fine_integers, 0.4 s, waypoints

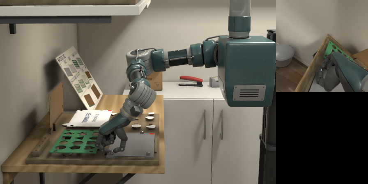R 484 145 29, 0 0 -100, 100 0 0, 5, tips 18 31 107, 19 58 108, 7 45 63, -10 43 56, -22 42 51. Base. Camera 332 1579 571, 4 -97 -23, -100 -4 -1
48422,14521,2932,-22141,-22245,-22,513,1821,3138,10667,1867,5789,10764,679,4513,6267,-1000,4258,5595,-2173,4181,5124,0,0,0

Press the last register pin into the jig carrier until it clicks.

46864,14481,3821,-22136,-22253,-30,1025,1720,2832,10589,1771,6460,10767,679,4307,7078,-993,4033,6161,-2176,4074,5529,4,-4,0
